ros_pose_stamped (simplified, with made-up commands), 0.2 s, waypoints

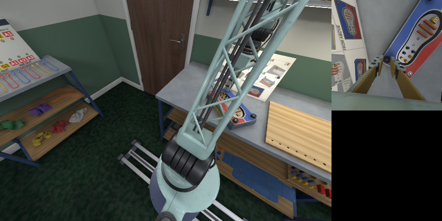R 5 -638 88, 0 0 -100, 27 96 0, 26. Base. Camera 23 147 595, 36 -52 -77, -83 -56 0
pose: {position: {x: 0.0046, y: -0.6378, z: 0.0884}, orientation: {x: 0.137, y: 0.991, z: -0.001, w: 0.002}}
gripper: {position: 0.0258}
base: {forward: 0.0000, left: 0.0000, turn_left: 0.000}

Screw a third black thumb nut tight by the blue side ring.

pose: {position: {x: 0.0046, y: -0.6378, z: 0.0874}, orientation: {x: 0.307, y: 0.952, z: -0.001, w: 0.001}}
gripper: {position: 0.0012}
